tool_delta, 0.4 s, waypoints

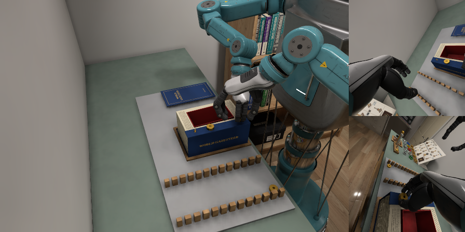R 193 606 725, 0 100 0, -24 0 -97, 18, tips 15 30 124, 24 63 125, 6 64 125. L 133 437 526, 0 100 0, 99 0 -16, 46, tips 15 -16 124, 24 -77 125, 7 -77 125. Base. Camera 748, -3 64 77, 100 5 0

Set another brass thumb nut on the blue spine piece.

R500500512500500500485t502510497i499495499m500496499 L500500500500500500499t500500500i500500500m500500500
